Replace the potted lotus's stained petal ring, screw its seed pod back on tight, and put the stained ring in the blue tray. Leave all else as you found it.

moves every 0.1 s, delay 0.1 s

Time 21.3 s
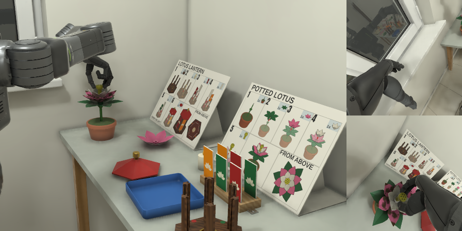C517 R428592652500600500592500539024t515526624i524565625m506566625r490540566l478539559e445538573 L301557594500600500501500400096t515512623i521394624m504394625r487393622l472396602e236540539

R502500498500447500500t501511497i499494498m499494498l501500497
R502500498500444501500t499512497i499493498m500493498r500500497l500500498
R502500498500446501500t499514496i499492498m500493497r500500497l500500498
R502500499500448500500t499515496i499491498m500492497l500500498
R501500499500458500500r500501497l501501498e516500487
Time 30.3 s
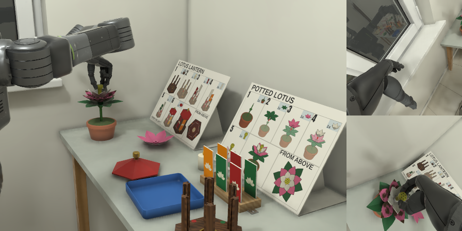C517 R428592651500600500552500586020t516530623i524566625m506565624r490540563l479539557e460535565 L301557594500600500501500400096t515512623i521394624m504394625r487393622l472396602e236540538

R501499499501454501500r500500497l500500498
R501499499501468501500i498490497l500500498
R501499499501482500500r500501497l500501498
hold
hold
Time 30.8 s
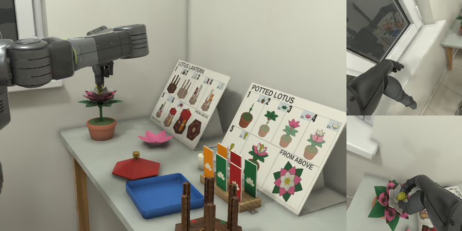C517 R428592651500600500486500599020t516530624i524565625m506564624r490540559l479540553e470538558 L301557594500600500501500400096t515512623i521394624m504394625r487393622l472396602e236540538

Rr500501498l500501498
hold
R500499499500501500500t501512497i499492498m500494498r500501499l500501499
R500499499500506500500t500504499i500497499m500498499r500500501l500500501
R500498498499515500500t500499500i500501500m500501500r500499501
R500499498499530500500t500499500i500502500m500501500
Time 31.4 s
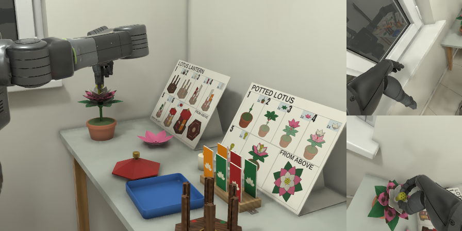C517 R428592651500600501488499599020t516529624i524565625m507565625r490542557l478541551e470538558 L301557594500600500501500400096t515512623i521394624m504394625r487393622l472396602e236540538

R499499499500543500500t500499500m500501500l500499501
R499498499501550500500
R498498499500553499500
R499498500500554499500
R498498500500552499500i499498500m500499500r500500509l501499507
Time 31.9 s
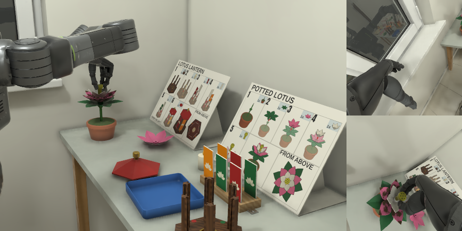C517 R428592651499600500557500582024t515528624i524568625m507567625r490541557l478540553e460535565 L301557594500600500501500400096t515512623i521394624m504394625r487393622l472396602e236540538

R499499499500541499500t500499500i499495500m500496500
R499499499500526500500
R500499498499507500500t500505499i500498499m500498499r500500501
R500499498499490500500t501513497i499496498m499496498r500500497l501500498
R501499498500471500500t502520494i499492497m499492496
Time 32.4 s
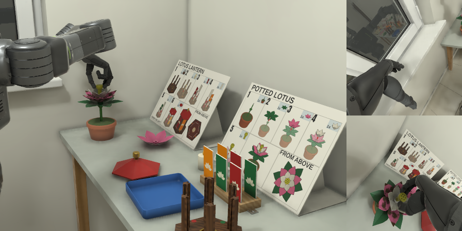C517 R428592652500600500593500536023t515527624i524565625m507565625r490540566l478539560e444536573 L301557594500600500501500400096t515512623i521394624m504394625r487393622l472396602e236540538

R501499498500456500500t501517495r500500497l501500497
R502499498500448500500i499490498m500491497r500500497l501500497
R502499498500446501500
R502499499500447501500r500500497l500500498
R502500499500449501500i498491497r500500497l500500498
